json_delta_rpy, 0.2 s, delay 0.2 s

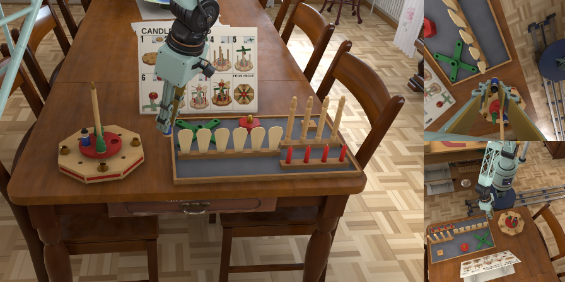R 641 -355 918, 14 20 -97, -85 53 -2, 22. Base. Camera -358 -345 1544, 82 -11 -57, -11 -99 4

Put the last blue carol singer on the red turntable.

{"arm": {"position": {"x": 17.0, "y": 44.7, "z": -7.7}, "rotation": {"roll": 0.0, "pitch": -0.2, "yaw": 3.8}, "grip": 0.07}}
